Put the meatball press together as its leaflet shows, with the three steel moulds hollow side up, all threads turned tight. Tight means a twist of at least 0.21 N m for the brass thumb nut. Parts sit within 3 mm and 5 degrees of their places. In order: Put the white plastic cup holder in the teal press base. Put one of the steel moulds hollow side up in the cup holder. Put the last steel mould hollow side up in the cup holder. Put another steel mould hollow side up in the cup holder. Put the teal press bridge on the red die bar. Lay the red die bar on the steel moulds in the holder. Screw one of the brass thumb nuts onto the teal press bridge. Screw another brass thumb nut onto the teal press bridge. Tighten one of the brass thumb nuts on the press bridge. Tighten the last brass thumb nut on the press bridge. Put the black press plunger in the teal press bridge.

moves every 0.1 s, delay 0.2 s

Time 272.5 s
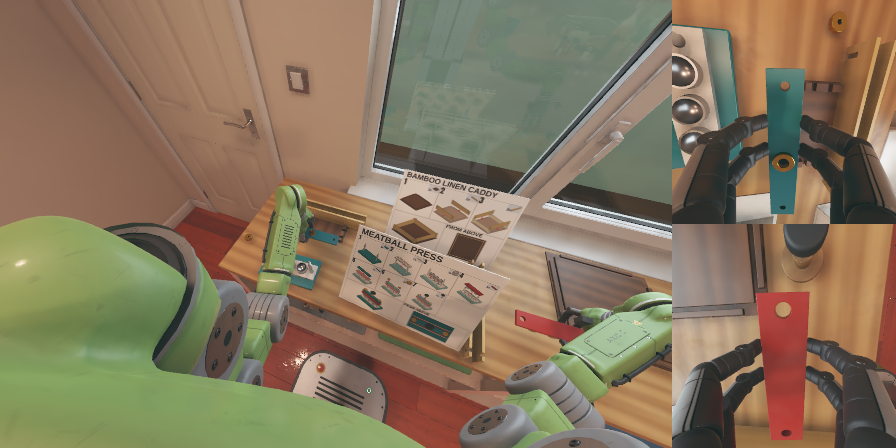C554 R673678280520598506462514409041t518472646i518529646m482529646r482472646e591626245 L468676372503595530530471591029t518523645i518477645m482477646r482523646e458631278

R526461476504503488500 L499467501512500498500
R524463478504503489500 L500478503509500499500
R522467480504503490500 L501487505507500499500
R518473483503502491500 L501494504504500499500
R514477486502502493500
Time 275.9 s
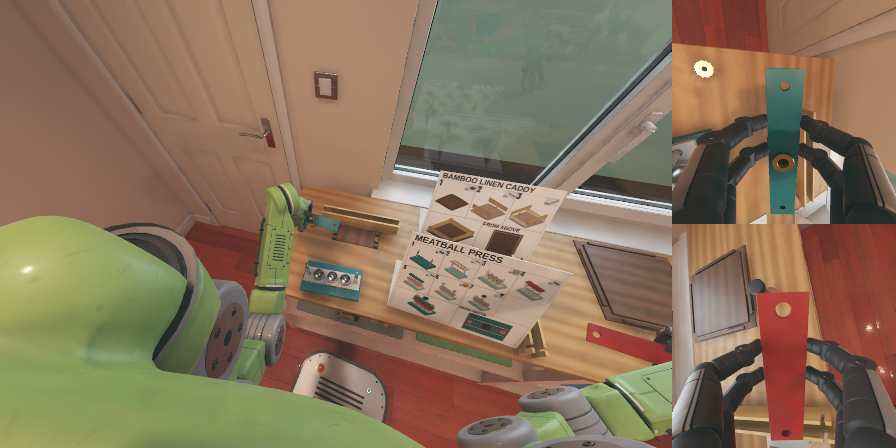C554 R693653264549586513462534414041t518472646i518529646m482529646r482472646e592625237 L469661375505587550529451582029t518522645i518477645m482477646r482523646e457632271

B489570481
B489567482
B490563483
B491558484
B492552485
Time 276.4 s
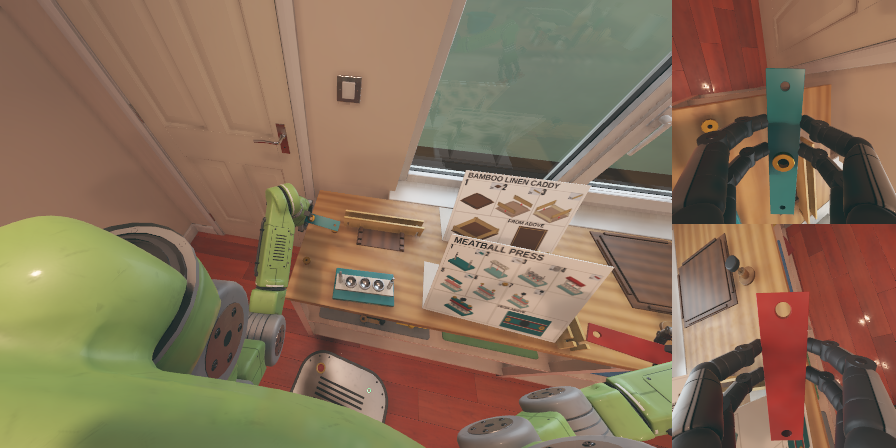C554 R694653264549586513462534414041t518472646i518529646m482530646r482472646e593625237 L469661375505587550529451582029t518522645i518477645m482477646r482523646e458632271

B492545487
B493538489
B495530492
B497522494
B498513496
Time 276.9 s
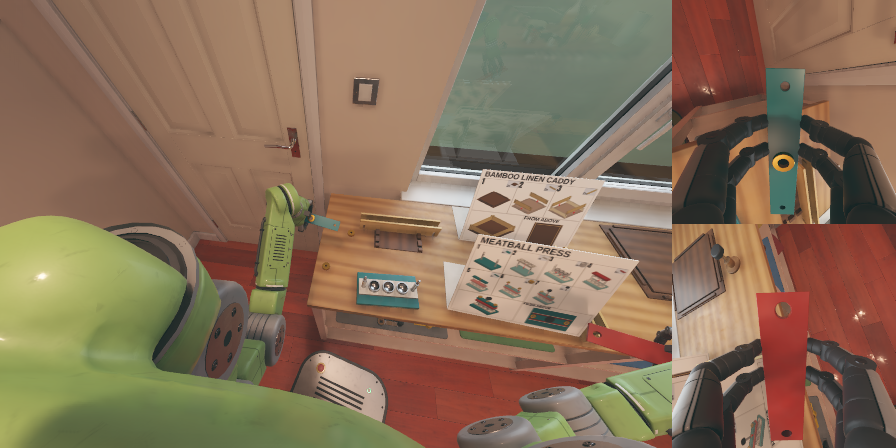C554 R694653264549586513462534414041t518472646i518529646m482530646r482472646e594625237 L469661375505587550529451582029t518522645i518477645m482477646r482523646e459632271

Lt500477491i500535484m500536482
hold
hold
hold
hold
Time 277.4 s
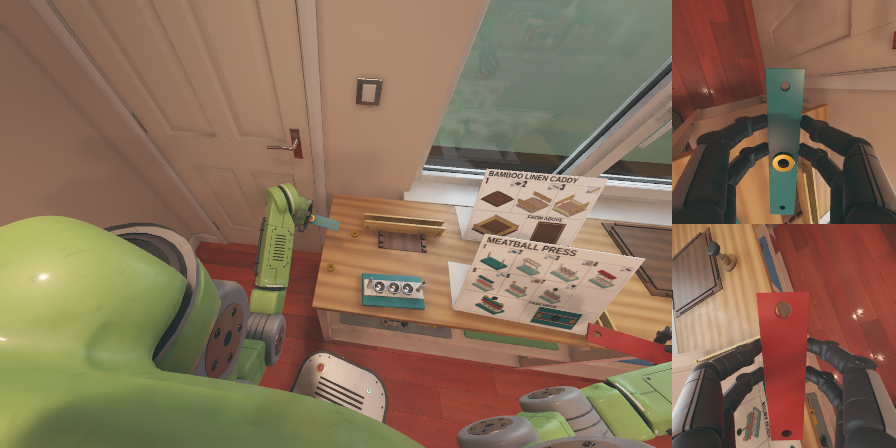C554 R693654264549586513462534414041t518472646i518529646m482530646r482472646e592625237 L469661375505587550529451582029t518523646i518477646m482477646r482523646e457632271

hold
hold
hold
hold
R491499506500499502500
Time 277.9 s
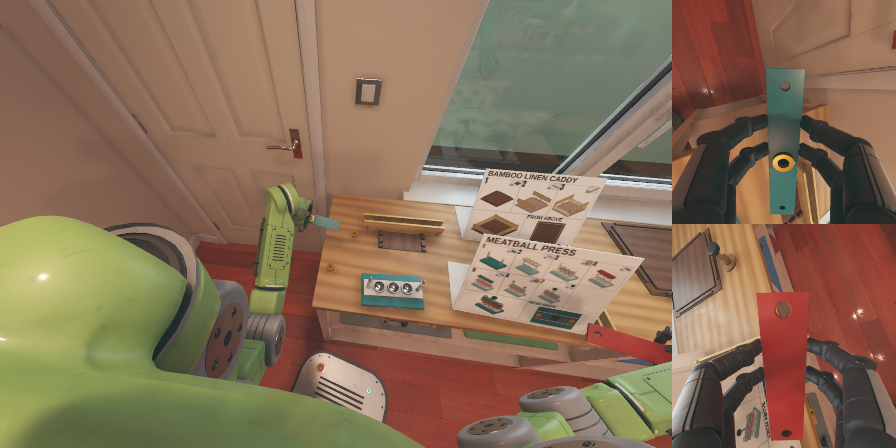C554 R693653264549586513462534414041t518472646i518529646m482530646r482472646e593625237 L469661375505587550529451582029t518523646i518477646m482477646r482523646e458632271

R481500515499498503500
R470501525497497505500
R463502532497497506500
R459503536497496507500
R458504536496496508500
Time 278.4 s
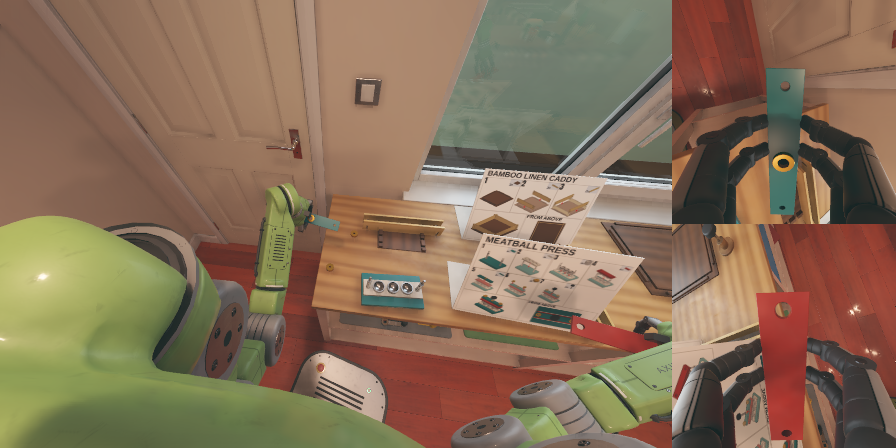C554 R681655275542590511463528411041t518472646i518529646m482529646r482472646e588626241 L469661375505587550529451582029t518523646i518477646m482477646r482523646e458632271

R458504537496496508500
R459504536497496508500
R457504535497496508500
R455504532497496508500
R452503529498495508500
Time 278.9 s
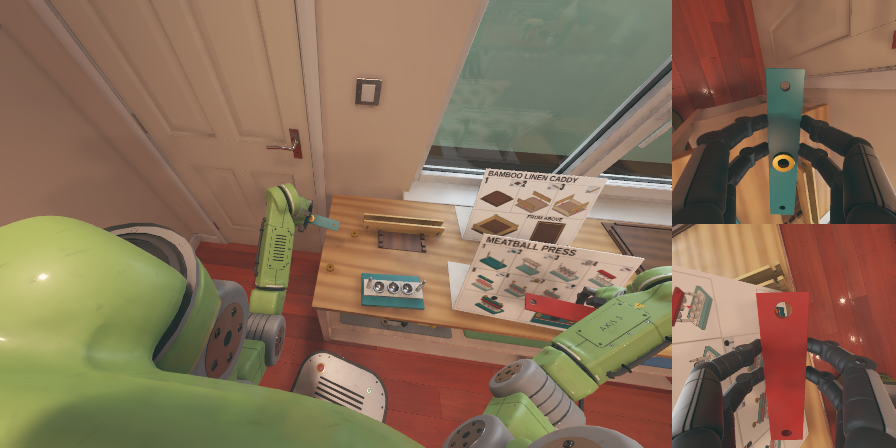C554 R662658292531595508467519408041t518472646i518529646m482529646r482472646e582625247 L469661375505587550529451582029t518523646i518477646m482477646r482523646e458632271

R449503524498495508500
R447503518498495507500
R446504513498496506500
R445503508498496505500
R444503505498496505500
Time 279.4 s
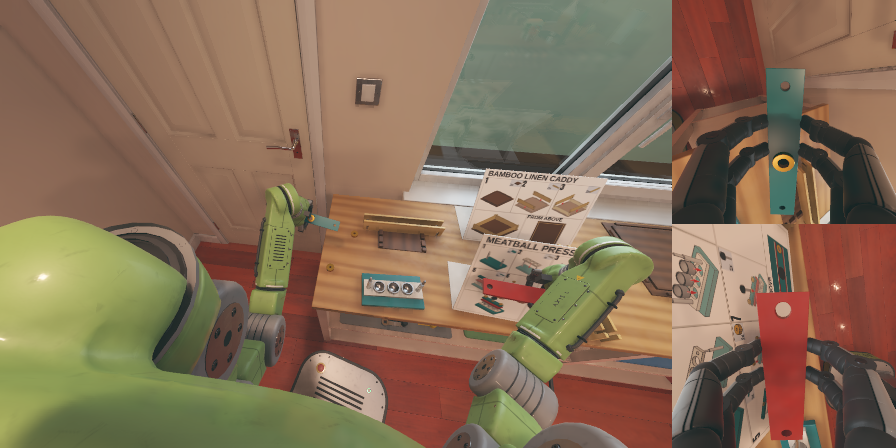C554 R636661304519598506473511404041t518472646i518529646m482529646r482472646e572626249 L469661375505587550529451582029t518523646i518477646m482477646r482523646e458632271

R444503502499495505500
R444503501499495505500
R444503501499496505500i500462483m500463484r500535486
R444503501498496505500
R444503501498496505500
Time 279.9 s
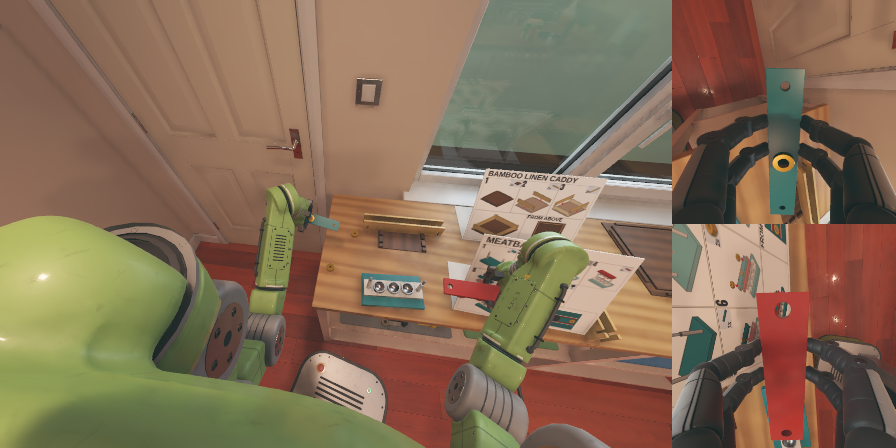C554 R607663306513599504480507402041t518472646i518529646m482529646r482472646e560628242 L469661375505587550529451582029t518523646i518477646m482477646r482523646e458632271

R445503501499496505500
R444503501499495505500
R445503501499495505500e489496489 Le500501501
R447503501499496505500e491497492
R451503500499497505500e493497494
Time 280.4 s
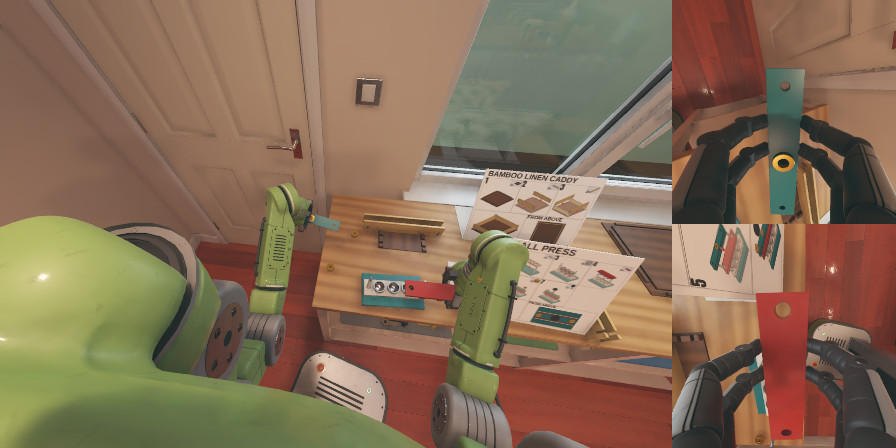C554 R576666307505600502488503401041t518472646i518529646m482529646r482472646e553628236 L469662375505587550529451582029t518523646i518477646m482477646r482523646e458633271

R458502500499497504500e495496495 Le500500500
R466501500500497504500e497497498
R476501499500498503500e498500500
R484499499e499501501
R492498499500499502500e500500501
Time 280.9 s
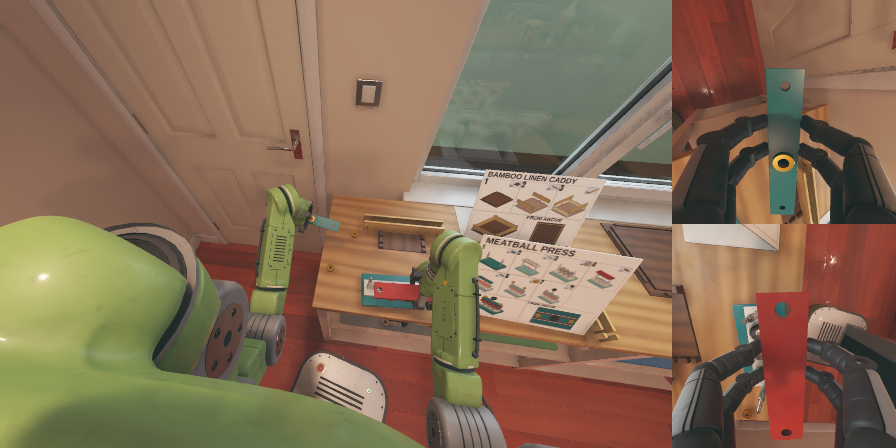C554 R558667307501600501492501400041t518472646i518529646m482529646r482472646e550628233 L469662375505587550529451582029t518523646i518477646m482477646r482523646e458633271

Re500500502
hold
hold
hold
hold
hold
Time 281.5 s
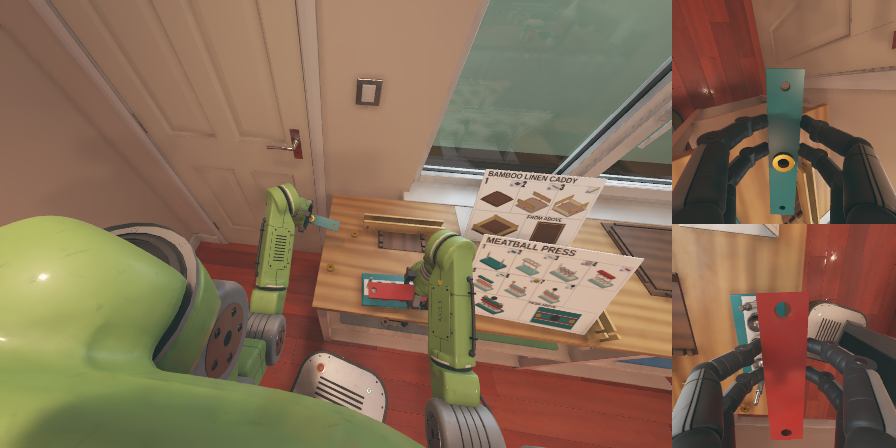C554 R557667308500600501493501400041t518472646i518529646m482529646r482472646e550628234 L469661375505587550529451582029t518523646i518477646m482477646r482523646e458633271

hold
hold
R501499498
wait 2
R500499499
hold
R500499500
R501499508
R501501517500500501500
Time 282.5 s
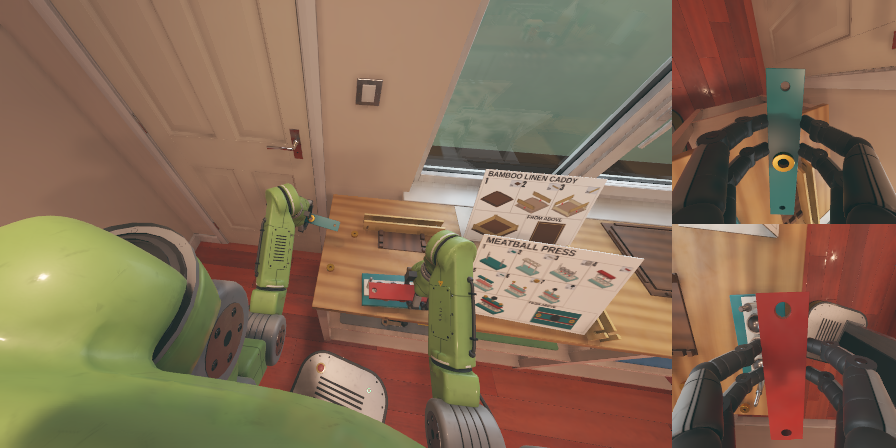C554 R557668308500600501493501400041t518472646i518529646m482529646r482472646e550628234 L469661375505587550529451582029t518523646i518477646m482477646r482523646e458633271

R501503526
R501504529500500501500
R501507524
R501511516500500501500
R500514507
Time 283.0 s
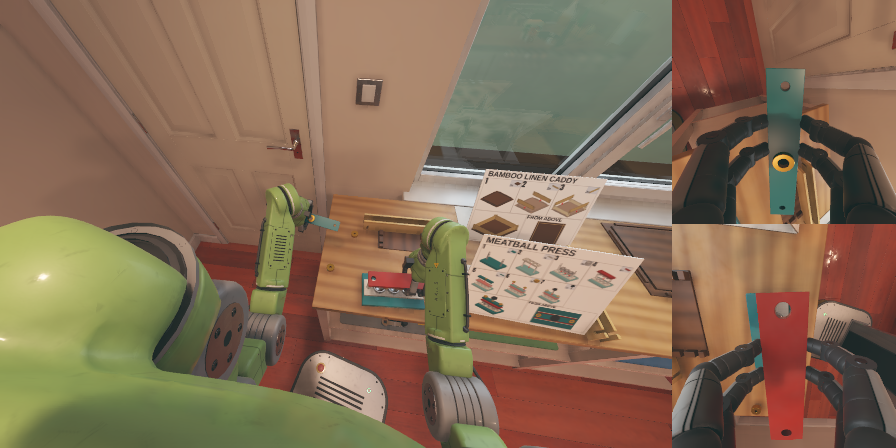C554 R558670320499600500493500400041t518472646i518529646m482529646r482472646e551628245 L469662375505587550529451582029t518523646i518477646m482477646r482523646e458633271

R500514501
R500514498
R500514498
R500513498
R500511499
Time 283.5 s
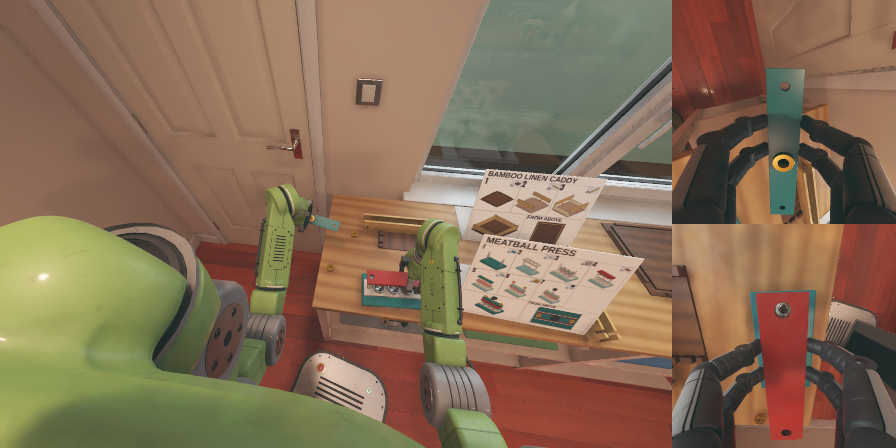C554 R558679322498600500493500400041t518472646i518529646m482529646r482472646e551632247 L469661375505587550529451582029t518523646i518477646m482477646r482523646e458633271

R500506499
hold
hold
hold
hold
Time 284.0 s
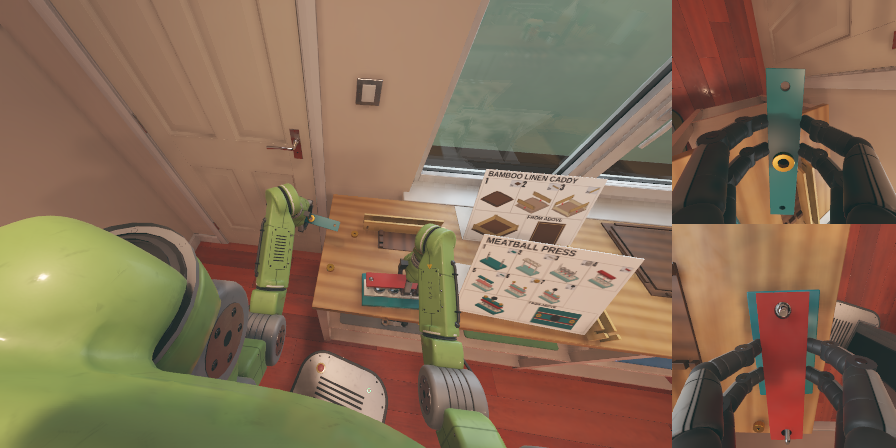C554 R558682322498600500493500400041t518472646i518529646m482529646r482472646e551634246 L469661375505587550529451582029t518523646i518477646m482477646r482523646e458633271

R500501498501499501500
R499504498
R499506498
R500506499
R500508498
R500509499
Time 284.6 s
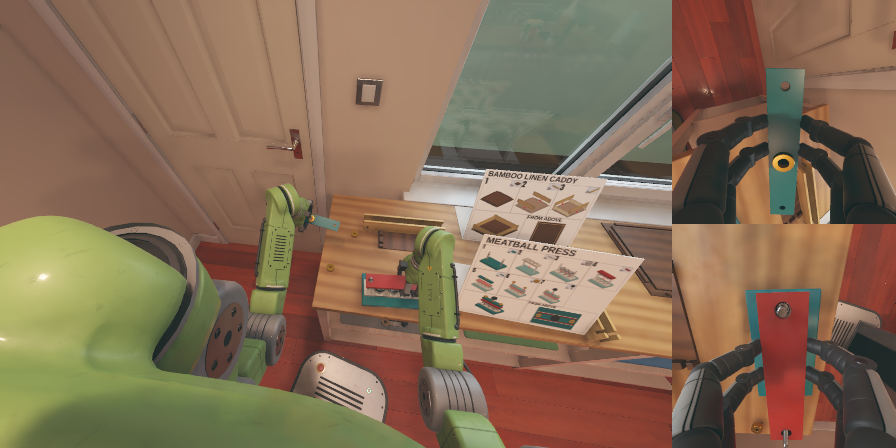C554 R558685322498600501494501400041t518472646i518529646m482529646r482472646e551635245 L469661375505587550529451582029t518523646i518477646m482477646r482523646e458633271

R500509499
R500507499
R500503499
hold
hold
